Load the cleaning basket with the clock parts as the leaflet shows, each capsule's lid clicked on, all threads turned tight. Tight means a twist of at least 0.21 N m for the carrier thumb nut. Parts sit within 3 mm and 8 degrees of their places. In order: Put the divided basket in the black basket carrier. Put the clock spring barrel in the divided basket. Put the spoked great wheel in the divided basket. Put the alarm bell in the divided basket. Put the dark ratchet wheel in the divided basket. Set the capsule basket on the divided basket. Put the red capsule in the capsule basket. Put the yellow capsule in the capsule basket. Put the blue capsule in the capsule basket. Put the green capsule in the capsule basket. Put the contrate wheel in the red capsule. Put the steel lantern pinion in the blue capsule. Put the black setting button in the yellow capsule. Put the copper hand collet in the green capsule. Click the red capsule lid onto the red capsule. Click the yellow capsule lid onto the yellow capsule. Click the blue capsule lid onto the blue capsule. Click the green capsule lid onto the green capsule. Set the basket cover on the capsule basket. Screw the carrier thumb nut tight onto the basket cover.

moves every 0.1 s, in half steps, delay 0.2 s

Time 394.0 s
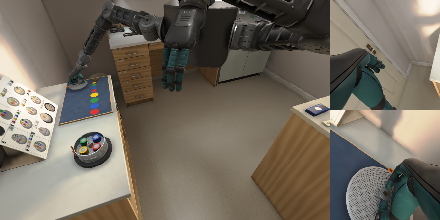C542 R331666510499600501405499468015t517525606i518567607m506544574r490540566e416555537 L506552343500600500540500592096t515512623i521394624m504394625r487393622e602535360

Ri500495500
Rt500502499i500497499
R504508501t501508497i501493496m500500497r500500497
Rt501513494i502488493
Rt502514494i503486493m500500497r500500497
Rt502515494i503484493m500500497r500500497
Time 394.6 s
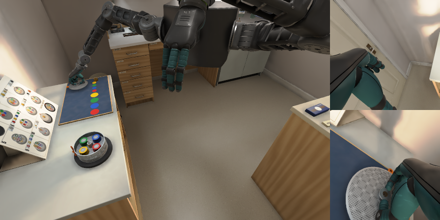C542 R331666510499600500405499468011t517528606i518563607m506544574r490540566e416555537 L506552343500600500540500592096t515512623i521394624m504394625r487393622e602535360

Rm500500497r500500497
Rm500500497r500500497
hold
Rm500500497r500501497
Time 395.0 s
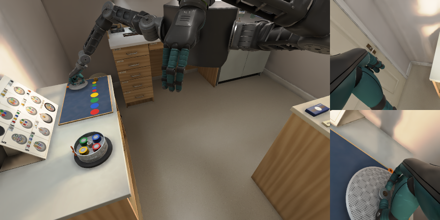C542 R331665510499600500405499468010t517528606i518564608m506544569r490540561e416555537 L506552343500600500540500592096t515512623i521394624m504394625r487393622e602535360

hold
Rm500500497r500501498
R502504500
R502498500i503484492m500501498r500501499
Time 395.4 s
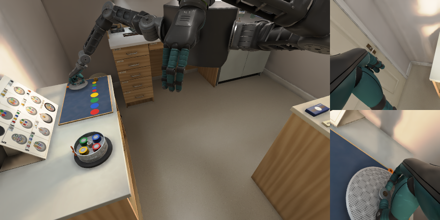C542 R331665510499600500405499467010t517528606i518564608m506544566r490541558e417555537 L506552343500600500540500592096t515512623i521394624m504394625r487393622e602535360

R502490500
R500480500t501513494i503486492m500501499r500501499
R498472500t501511494i503488493
R498472500t500506497i501492496m500500499
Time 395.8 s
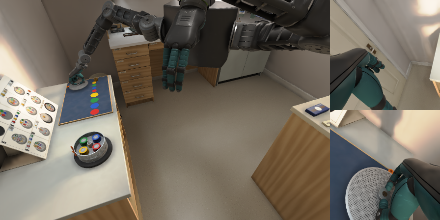C542 R332664510499600501405499467010t517528607i518563608m506545563r490542556e417554537 L506552343500600500540500592096t515512623i521394624m504394625r487393622e602535360

R500482500t500507496i501491495
Rt500508496i501490495
Rt500510495i502488494
R498498500t501512494i503487493
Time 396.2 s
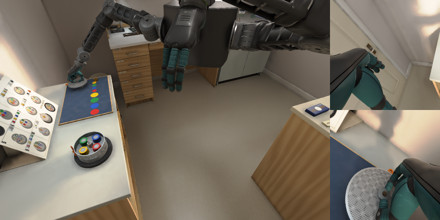C542 R332660510499600501405499467010t517528607i518563608m506545562r490543556e418551539 L506552343500600500540500592096t515512623i521394624m504394625r487393622e602535360

Rt501513493i503486492
R500496500t501515493i503484491
R506486490
R511474479
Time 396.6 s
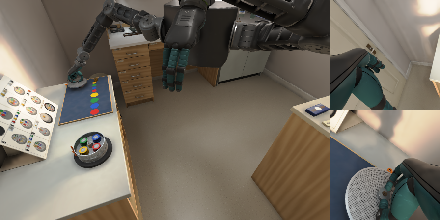C542 R332660510499600501405499467010t517529607i518563609m506545562r490543556e418551539 L506552343500600500540500592096t515512623i521394624m504394625r487393622e602535360

R515476467t502515492e489456474
R519488462e497474486
R523496459
R523494461498500499500
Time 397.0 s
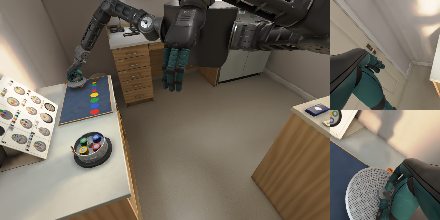C542 R334656506499600501405499467010t517529607i518563608m506545562r490543556e417544535 L506552343500600500540500592096t515512623i521394624m504394625r487393622e602535360

R526492454
R536492431
R549490409
R556490402
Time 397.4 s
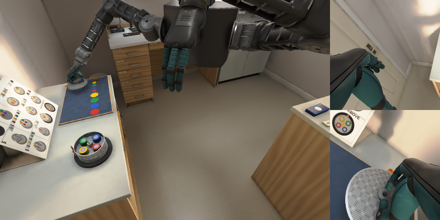C542 R340655496499600500405499467010t517529607i518563608m506545562r490543556e420546539 L506552343500600500540500592096t515512623i521394624m504394625r487393622e602535360

R554488402500500498500
R551488401498498499500
R553490400
R553490400
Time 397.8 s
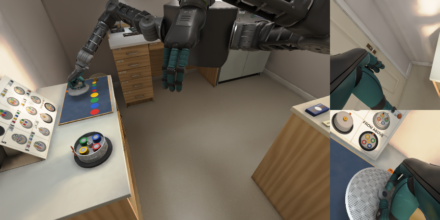C542 R351652475500600500405500467010t517529607i518563608m506545562r490543556e422551542 L506552343500600500540500592096t515512623i521394624m504394625r487393622e602535360

R554490402500500498500
R554490402
R553488400498500499500
R553488400
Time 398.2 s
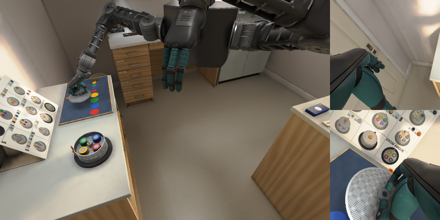C542 R363651455500600499406500467010t517529607i518563608m506545562r490543556e417556538 L506552343500600500540500592096t515512623i521394624m504394625r487393622e602535360

R554488402
R554490402500498498500
R553488400
R554488402
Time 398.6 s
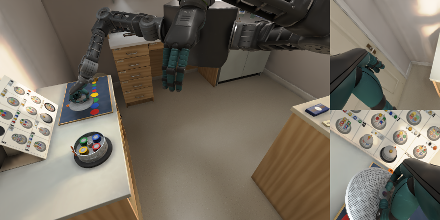C542 R375648434500600498406499467010t517529607i518563608m506545562r490543556e409561528 L506552343500600500540500592096t515512623i521394624m504394625r487393622e602535360

R554488402498500500500
R552490402
R552488402
R552488404e481520406
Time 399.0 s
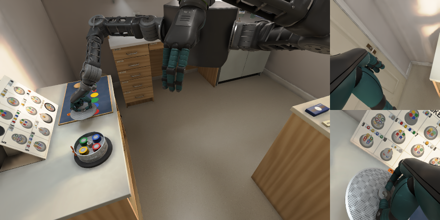C542 R386646413500600497406499466010t517529607i518563608m506545562r490543556e401567512 L506552343500600500540500592096t515512623i521394624m504394625r487393622e602535360

R548490412
R537490427498498499500
R527494450
R513496476
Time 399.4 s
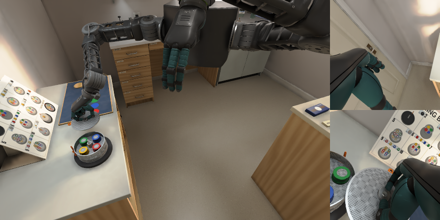C542 R397644393501600497406499466010t517529607i518563608m506545562r490543556e397572492 L506552343500600500540500592096t515512623i521394624m504394625r487393622e602535360

R504498493
hold
hold
R505498480
R515498459500500502500
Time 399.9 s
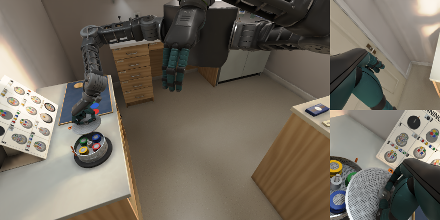C542 R399644389501600496406500466010t517529607i518563608m506545562r490543556e397573485 L506552343500600500540500592096t515512623i521394624m504394625r487393622e602535360

R521498437
R525498426
R525498428502500500500e512508425
R521498437e514504433
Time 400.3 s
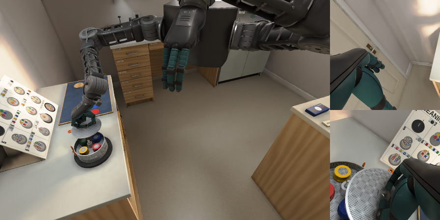C542 R402644381501600496406499466010t517529607i518563608m506545562r490543556e398575477 L506552343500600500540500592096t515512623i521394624m504394625r487393622e602535360

R516504455500500502500e513506451
R510510473e509504469
R505508488
R501500496
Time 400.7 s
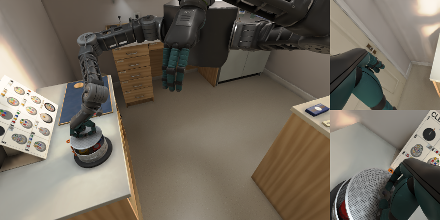C542 R407644368500600497406499466010t517529607i518563608m506545562r490543556e400577463 L506552343500600500540500592096t515512623i521394624m504394625r487393622e602535360

hold
hold
hold
hold
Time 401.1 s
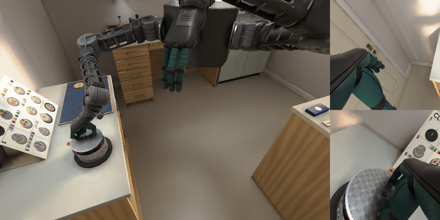C542 R407645366500600497406499466010t517529607i518563608m506545562r490543556e401577461 L506552343500600500540500592096t515512623i521394624m504394625r487393622e602535360

R500500500
R502502501498500499500
R504504501
R502508501
R500510500
R500510498
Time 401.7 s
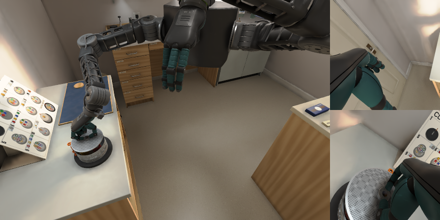C542 R408646367501600496406499466010t517529607i518563608m506545562r490543556e401577462 L506552343500600500540500592096t515512623i521394624m504394625r487393622e602535360

R500510498
R500510500
R500512500
R500510500
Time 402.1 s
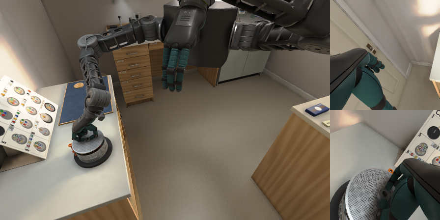C542 R408648366501600496406499466010t517529607i518563608m506545562r490543556e401578461 L506552343500600500540500592096t515512623i521394624m504394625r487393622e602535360

R500510500t500515492
R498510500
R500508500
hold
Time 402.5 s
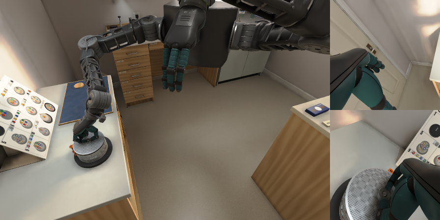C542 R408650367501600496406499466010t517529607i518563608m506545562r490543556e401579461 L506552343500600500540500592096t515512623i521394624m504394625r487393622e602535360

hold
R500502500t500511495i502488493
Rt500504498i501495498
Rt500499500i500501500
Rt500496501i500503500
Rt499494501i499505500
Rt498490500i498512499m500499505r500498504
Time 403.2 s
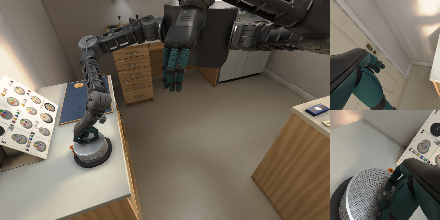C542 R408652367501600496406499466011t517528607i518564608m506545562r490543556e401579461 L506552343500600500540500592096t515512623i521394624m504394625r487393622e602535360

Rt499489500i499510499m500499506r500497506
Rt499490500i500505500m500501507r500498507
Rt501494499m500500506r500500506
Ri500499500m500499505
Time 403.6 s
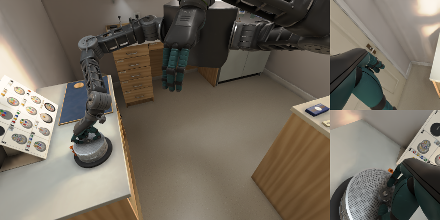C542 R408652367501600496406499466027t515518607i516575608m506544567r490540561e401579461 L506552343500600500540500592096t515512623i521394624m504394625r487393622e602535360

R502500500t502498498r500500502
R502486500t502499498m500500502
R502468500
R498452507t501503499
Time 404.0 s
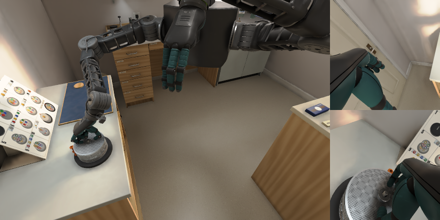C542 R408651367501600496406499466029t516515607i516575608m506543573r490540566e401579461 L506552343500600500540500592096t515512623i521394624m504394625r487393622e602535360

R495446514t500503499
R490462527
R492484533
R494496524
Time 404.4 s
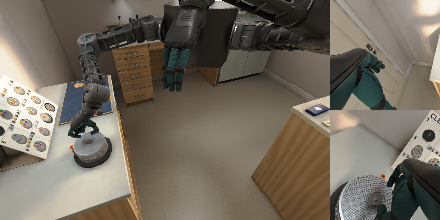C542 R407641368500600496406499466026t517518606i516575608m506544574r490540566e400577464 L506552343500600500540500592096t515512623i521394624m504394625r487393622e602535360

hold
hold
hold
hold
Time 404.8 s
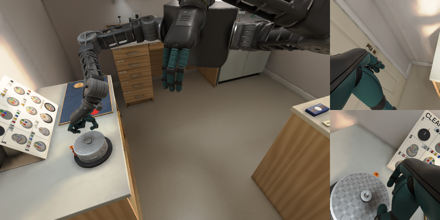C542 R406640372501600496406499466025t517519606i516575608m506544574r490540566e399575468 L506552343500600500540500592096t515512623i521394624m504394625r487393622e602535360

Rt501499504i500503506m500500504
Rt501492512i501513514m499504522
Rt501482517i503523516m498526543
Rt496473512i504522509m499552543
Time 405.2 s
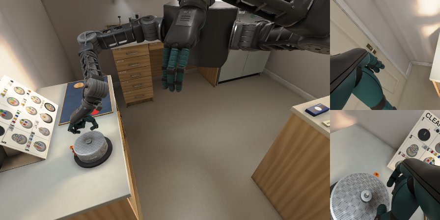C542 R406640372501600496406499466027t518518609i516577612m506543577r490540566e399575468 L506552343500600500540500592096t515512623i521394624m504394625r487393622e602535360

Rt497478504i506515502m500555525
Rt498489500m502533506
Rt500496499i503503499m502516500
Ri501501500m501506500
